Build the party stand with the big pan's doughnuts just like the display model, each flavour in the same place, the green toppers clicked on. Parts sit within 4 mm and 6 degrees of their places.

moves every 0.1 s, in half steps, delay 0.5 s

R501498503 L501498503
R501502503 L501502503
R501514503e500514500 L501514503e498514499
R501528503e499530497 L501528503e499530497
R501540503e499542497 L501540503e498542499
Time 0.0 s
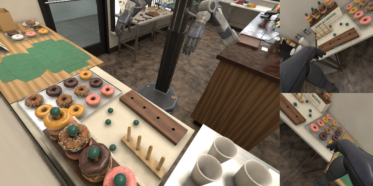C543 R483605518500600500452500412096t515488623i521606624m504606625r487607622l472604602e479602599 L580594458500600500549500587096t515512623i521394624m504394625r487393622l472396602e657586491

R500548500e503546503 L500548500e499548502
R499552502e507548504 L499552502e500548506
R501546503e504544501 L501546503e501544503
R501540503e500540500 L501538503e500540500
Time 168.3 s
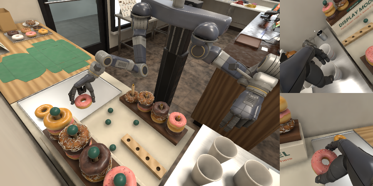C543 R444639382509586450402499480084t516499625i523599626m506596625r490542558l478542552e512639455 L593607335500600500565500576040t515480625i524426625m506426625r490460566l479461559e651601401

R590472552i500499500
R590474552
R590478552t500505500i500499500m500494500e528506532
R591480550i500499500
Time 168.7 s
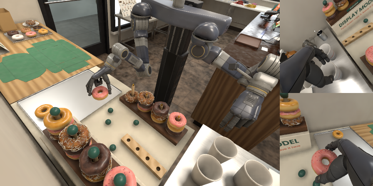C543 R463633392509586450402499480084t516499625i523599626m506595625r490542558l478542552e520644464 L593607335500600500565500576040t515480625i524426625m506426625r490460566l479461559e651601401

R585490548
R576498545
R556504535t501506501i500499500m500493500
R535506522
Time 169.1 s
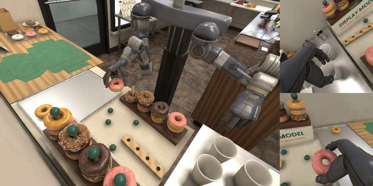C543 R483627403510586450402499480082t515500625i523598626m506595625r490542558l478542552e525647473 L593607335500600500565500576040t515480625i524426625m506426625r490460566l479461559e651601401

R517504512
hold
hold
hold
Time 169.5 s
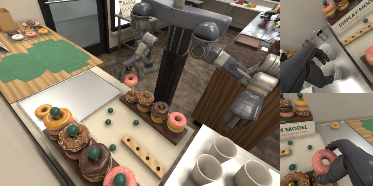C543 R500625413510586450402500480081t515500624i523597626m506595625r490542558l478542552e529649481 L593607335500600500565500576040t515480625i524426625m506426625r490460566l479461559e651601401

R499520502
R499544502
R499562502
R499572504
R499574504
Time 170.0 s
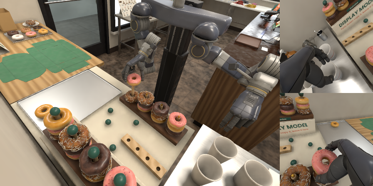C543 R504626414510586450402500480080t516501625i523596626m506594626r490542558l478542552e528650483 L593607334500600500565500576040t515480625i524426625m506426625r490460566l479461559e651601400

R499566504
R499548502
R499532502
R499516504
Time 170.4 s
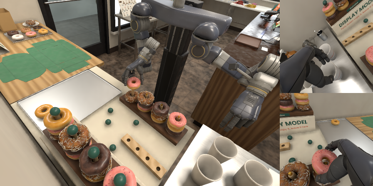C543 R504634414510586451402500480079t516501625i523596626m506594626r490542558l478542552e522654491 L593607335500600500565500576040t515480625i524426625m506426625r490460566l479461559e651601400

hold
hold
R501500503t499504500m500496500
Rt500501500m500499500
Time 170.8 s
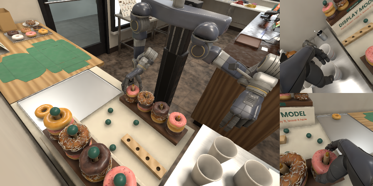C543 R504649414510586450402500480079t516501625i523596626m506594626r490542558l478542552e510656503 L593607335500600500565500576040t515480625i524426625m506426625r490460566l479461559e651601400

R501500503t500499500i500501500m500501500
Rt500498500i500503500m500502500
Rt500497500i500504500m500503500
R499496502t500496500i500504499m500504500
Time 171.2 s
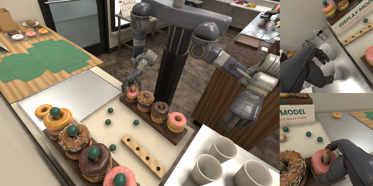C543 R503651414510586451402500480079t516501625i523596626m506593626r490542558l478542552e509656505 L593607335500600500565500576040t515480625i524426625m506426625r490460566l479461559e651601400

R499478502t500490499i500504499m500510500r500498503l500499502
R499458502i500504499r501497504l501497503
R497442497t500494499r500499506l500499503
R488434486i500503499l500500502
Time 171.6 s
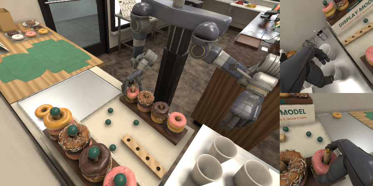C543 R504651414510586451402500480083t516499625i523599626m506596626r490542558l478542552e509656505 L593607335500600500565500576040t515480625i524426625m506426625r490460566l479461559e651601400

R466438468r500501503l500500502e569480421
R444448451r500500502e559472414
R424466448r500500502l500500502
R410484452i500501500
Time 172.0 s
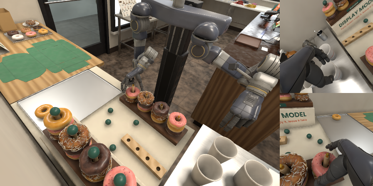C543 R504645414510586451402500480096t515489623i523603625m506605626r490540561l479539555e512656501 L593607335500600500565500576040t515480625i524426625m506426625r490460566l479461559e651601400

R403500461l500500502
R401508468499500502500
R401514475
R400520478
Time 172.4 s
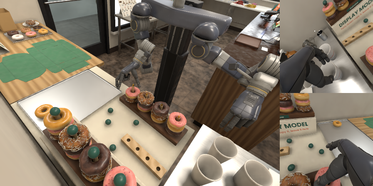C543 R497634407511586451402500480096t516488623i523605625m506606626r490540565l478539557e525652485 L593607335500600500565500576040t515480625i524426625m506426625r490460566l479461559e651601400

R399522482
R398524484
R397524486
R399526487e465482464
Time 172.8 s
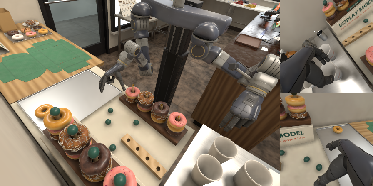C543 R474633397510587451402500479096t515488623i523606624m506606626r490540566l478539559e524647472 L593607335500600500565500576040t515480625i524426625m506426625r490460566l479461559e651601401

R399526487
R399526487
R399526488
R399524488
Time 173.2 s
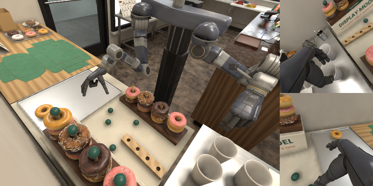C543 R452637392510587451402500479096t515488623i523606624m506606626r490540566l478539559e518645464 L593607335500600500565500576040t515480625i524426625m506426625r490460566l479461559e651601401

R399524487
R400524485500500500500
R400522485
R402520483
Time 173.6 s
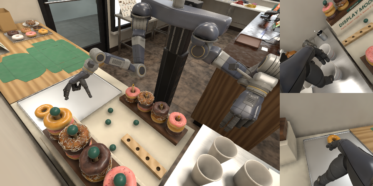C543 R430643388510587451402500479096t515488623i523606624m506606626r490540566l478539559e508640456 L593607334500600500565500576040t515480625i524426625m506426625r490460566l479461559e651602401

R409520483
R421518485
R442512490
R463508492
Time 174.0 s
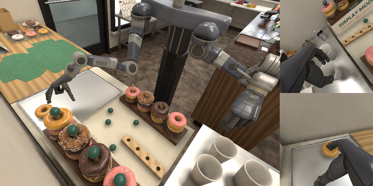C543 R407647385511587452402500479096t515488623i523606624m506606626r490540566l478539559e495633450 L593607335500600500565500576040t515480625i524426625m506426625r490460566l479461559e651601401

R484506497
hold
R501502503
hold
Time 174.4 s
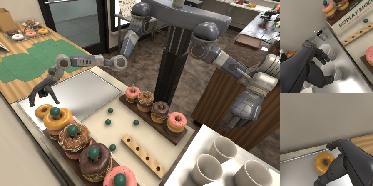C543 R388651381511587452402500479096t515488623i523606624m506606626r490540566l478539559e478623448 L593607335500600500565500576040t515480625i524426625m506426625r490460566l479461559e651602401

R499504504
R501522504498500499500
R501544504
R501550504
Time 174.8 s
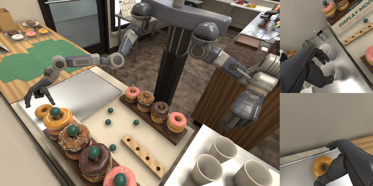C543 R385652380510587452402500479096t515488623i523606624m506606626r490540566l478539559e474620448 L593607335500600500565500576040t515480625i524426625m506426625r490460566l479461559e651602401

R501544503
R499532502
R499520504
hold
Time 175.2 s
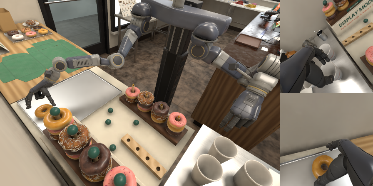C543 R385655380510587451402500479096t515488623i523606624m506606626r490540566l478539559e474620448 L593607335500600500565500576040t515480625i524426625m506426625r490460566l479461559e651602401

hold
R501498503
hold
hold
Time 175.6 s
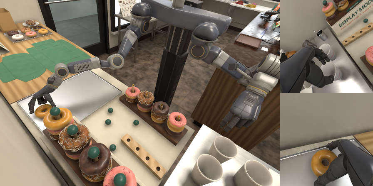C543 R385664380510587451402500479096t515488623i523606624m506606626r490540566l478539559e473623450 L593607335500600500565500576040t515480625i524426625m506426625r490460566l479461559e651602401

hold
R499500502t500504501i500492501m500495500
hold
R501500504t500504501i500493501m500496500
Rt500506500i500495500m500496500
R501500503i500495500m500496500
Rt499500500i500501500m500496500
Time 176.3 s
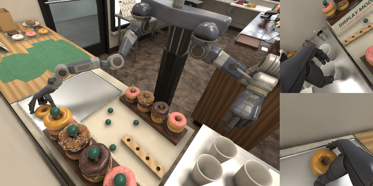C543 R385665380510587451402500479096t515488623i523606624m506606626r490540566l478539559e473623451 L593607335500600500565500576040t515480625i524426625m506426625r490460566l479461559e651602401

Rm500496499
Rm500495499
Rt500505501i500498500m501500500
Rt500510502i500496501m500499501r500500498l501500499
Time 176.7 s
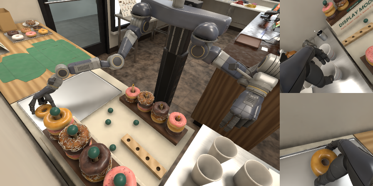C543 R385665380510587451402500479090t516493624i523597625m506600626r490540566l478539559e473623451 L593607335500600500565500576040t515480625i524426625m506426625r490460566l479461559e651602401

Rt500511502i500496501r500500497l501500497
R499494504t500508501m500496500
R501476504t500506501i500495501r500500497l501500498
R507452504r500500497l500500498e513492487
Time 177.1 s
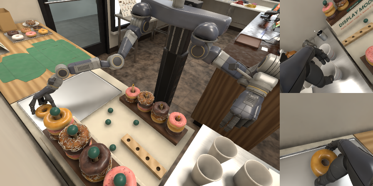C543 R385665380510587451402500479090t515492624i524598625m506596625r490540566l478539559e473623451 L593607335500600500565500576040t515480625i524426625m506426625r490460566l479461559e651602401

R532436510l500500498e535504484
R559432519r500500497l500500498e554520488
R580444526e566534496
R591456529i499497500r500501498l500501498e572540504
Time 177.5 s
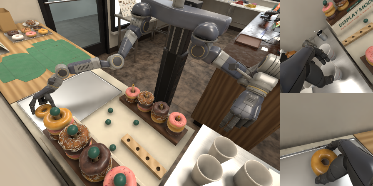C543 R385665380510587451402500479085t515497625i524597626m506597625r490540563l479540557e473623451 L593607335500600500565500576040t515480625i524426625m506426625r490460566l479461559e651602401

R597464531e572540512
R599468532e568536518
R599472532r500501499l500501499
R599472532
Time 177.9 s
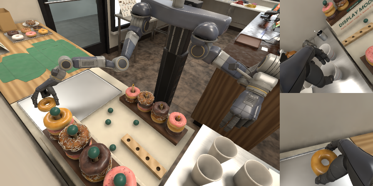C543 R394651383510586451402499480084t515497625i524595626m506596625r490540560l479540554e481625448 L593607335500600500565500576040t515480625i524426625m506426625r490460566l479461559e651601401

R601472532
R601472532
R600474530
R600474530
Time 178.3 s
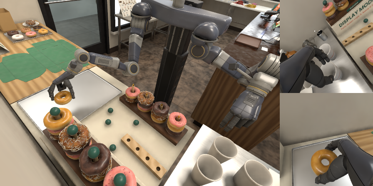C543 R415643389509586451402499480083t515497625i523595626m506595625r490541558l478541552e497634450 L593607335500600500565500576040t515480625i524426625m506426625r490460566l479461559e651601401

R601472532i501497500m499497500r499501500
R601472532t501504500
R602474531e538512533
R602476531t501505500e536510531
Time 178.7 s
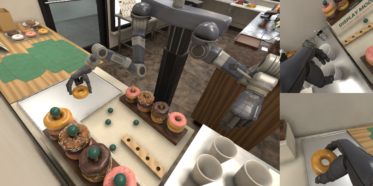C543 R437637395510586450402499480082t515498625i523595626m506595625r490542557l478541552e509641458 L593607335500600500565500576040t515480625i524426625m506426625r490460566l479461559e651601401

R602476531t500505500i500497500m500496500
R602478531t500506500
R603482531i499496500m500496500
R602486531t500507500m500495500
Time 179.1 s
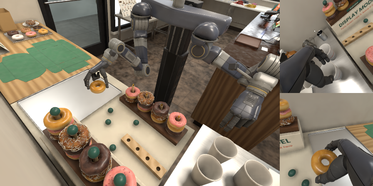C543 R456632401510586450402499480081t515498625i524594626m506594625r490542557l478541552e518646466 L593607335500600500565500576040t515480625i524426625m506426625r490460566l479461559e651601401

R596492529i500495500
R586498526
R563504520500500500500
R540506513
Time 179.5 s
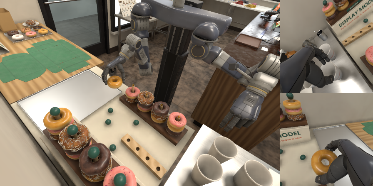C543 R480627408510586450402500480079t516499624i524593625m506594625r490542557l478541552e524648474 L593607335500600500565500576040t515480625i524426625m506426625r490460566l479461559e651601401

R518504508
hold
R501500503
hold
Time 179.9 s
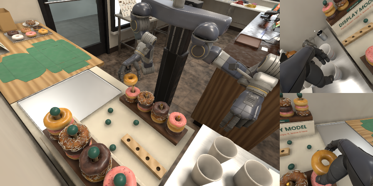C543 R500625413510586450402500479077t515499624i524591625m506592625r490542557l478541552e528650481 L593607335500600500565500576040t515480625i524426625m506426625r490460566l479461559e651601400

Rt500509501i500495501m501495500
hold
R497510501
R496532501
R495552503
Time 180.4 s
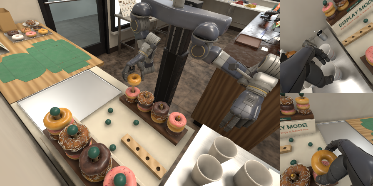C543 R504626414510586450402500479076t515500624i524591625m506592625r490542557l478541552e528651483 L593607334500600500565500576040t515480625i524426625m506426625r490460566l479461559e651601400

R497562503500500500500
R499556504
R501542504
R501524503
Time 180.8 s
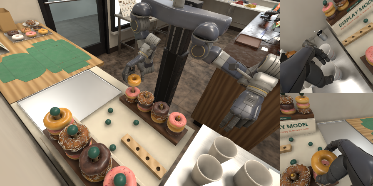C543 R503628414510586451402500479075t515501624i524590626m507591626r490542557l478541552e527651484 L593607334500600500565500576040t515480625i524426625m506426625r490460566l479461559e651601400

R501510503
hold
hold
hold
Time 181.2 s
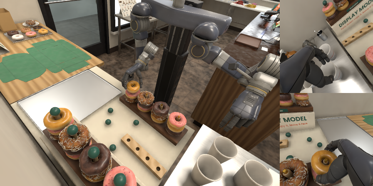C543 R503639414510586451402500479074t515501624i524590626m507591626r490542557l478541552e517655496 L593607335500600500565500576040t515480625i524426625m506426625r490460566l479461559e651601400

R499500502t501504500i500498500m500498500 L499498504t500506500i500494500m500495500
Rt500499500i500501500m500501500
Rt500498500i500502500m500502500 L499500504m500496500
R499500504t500497500i500503500m500503500
Rt500497500i500504500m500504500 L499498504
R499496502t500493500i500508500m500508500r500500502l500500501
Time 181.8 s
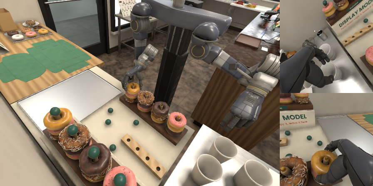C543 R503643414510586451402500479073t515502624i524590626m507590626r490542557l478541552e515656499 L593607335500600500565500576040t515480625i524426625m506426625r490460566l479461559e651601400

R499478502t500490499i500509500m500513500r500500503l501498503
R497456503i499507499r500498506l500499503
R489442507i500506499l501498503
R474438510i500504499r500500502l501498503e549482444 L497500503
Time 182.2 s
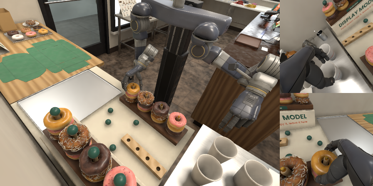C543 R503643414510586451402500479078t515499624i524592626m507592626r490542557l478541552e514656499 L593607335500600500565500576051t514486625i524420625m506421625r490460566l479461559e651602401

R443448520r500500502l501499503 L477510512500504500500
R415462529r500500502 L453524523500510500500
R397478532 L429536532500518500500e487520489
R393490533r500500501l500500501 L414542538500522500500e482522486
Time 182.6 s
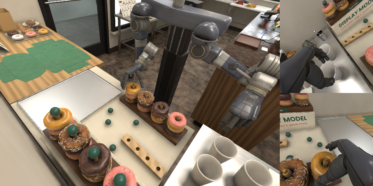C543 R503638414510586451402500479096t515489623i524602625m507605626r490542561l478540554e518655495 L593607335500600500565500576051t514486625i524420625m506421625r490460566l479461559e651602400

R394498535l500500501 L410544538500524500500e474522477
R396502536l500500501 L409544534500526500500e471524472
R397506534 L407544533500528500500e466524468
R397508534 L408542531500530500500e461522464
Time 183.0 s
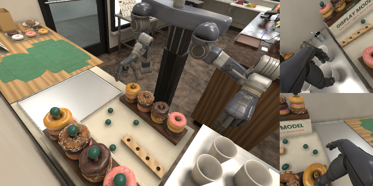C543 R491627418510586451402500479096t515488623i524606624m507607626r490541565l479539558e524652484 L588610337500600500567500574051t514486625i524420625m506421625r490460566l479461559e650604400

R395510533 L406542531500530500500e456518461
R395510533 L406542531499530502500e455518463
R397510534500500500500 L407542533499530502500e451516463
R397510534 L407544533500528500500e447514462
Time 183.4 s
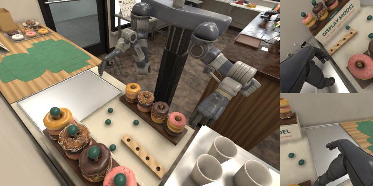C543 R471626424511586451402500479096t515488623i524606624m507607626r490541566l478539559e520650477 L571618343500600501578499563051t514486625i524420625m506420625r490460566l479461559e645608395

R397510534 L409544536500528500500
R397510534 L412546539497528501500
R397508534 L417548543497528501500
R397508534 L421550548499526502500
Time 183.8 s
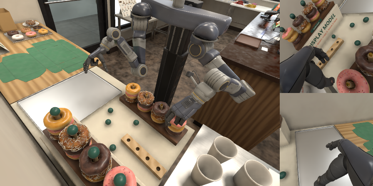C543 R445629431511586451402500479096t515488623i524606624m507607626r490541566l478539559e511647467 L548629350500600501591499541051t514486625i524420625m506420625r490460566l479461559e636612387

R404508530 L432550549499522502500e450518486
R416506527 L443546547499518502500e459514491
R437502520 L462536538500512500500
R460500512 L481524527500506500500
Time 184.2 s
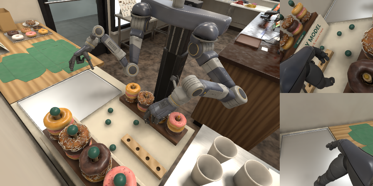C543 R423631438511587451402501479096t515488623i524606624m507607626r490541566l478539559e495641459 L528640357501600500598499520051t514486625i524420625m506420625r490460566l479461559e624616379

R484500505 L493510515
L500502506499502502500
hold
L502498501
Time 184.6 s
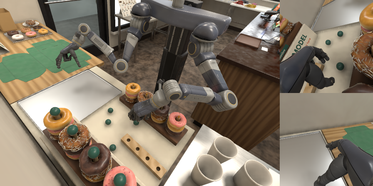C543 R401633445511586451402501479096t515488623i524606624m507607626r490541566l478539559e479634458 L513651367501600500600499503051t514486625i524420625m506420625r490460566l479461559e613620376

R501500503
hold
L502498501
L503498499
